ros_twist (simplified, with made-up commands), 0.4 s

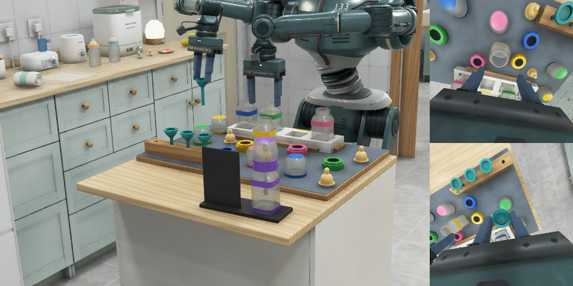R 508 -208 1025, 18 -4 -98, -24 -97 -1, 40. L 508 8 976, -1 -1 -100, 2 -100 1, 70. Base. Camera 2009 924 1401, -77 -56 -30, -58 81 -4

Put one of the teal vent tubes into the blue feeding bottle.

right_twist: {linear: {x: -0.203, y: 0.100, z: 0.043}, angular: {x: 0.00, y: 0.00, z: 0.33}}
right_gripper: {position: 0.035}
left_twist: {linear: {x: 0.039, y: 0.018, z: -0.048}, angular: {x: 0.00, y: -0.01, z: 0.00}}
left_gripper: {position: 0.070}
cmd_vel: {linear: {x: 0.000, y: 0.000}, angular: {z: 0.000}}
